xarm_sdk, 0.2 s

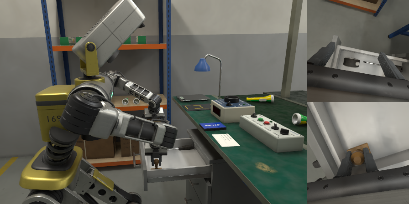R 299 232 555, 4 26 -96, 99 -14 0, 26. L 315 498 683, 0 58 -82, 100 0 0, 101. Camera 173 -794 1150, 11 96 -25, 99 -12 -2
right.set_servo_cartesian([299.5, 232.3, 554.6, -180.0, -15.3, 81.8])
right.set_gripper_position(203)
left.set_servo_cartesian([315.4, 497.8, 683.2, 179.7, -35.3, 90.4])
left.set_gripper_position(784)

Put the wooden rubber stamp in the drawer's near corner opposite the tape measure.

right.set_servo_cartesian([299.2, 231.8, 549.6, -180.4, -15.4, 82.4])
right.set_gripper_position(0)
left.set_servo_cartesian([315.3, 497.7, 683.1, 179.7, -35.3, 90.4])
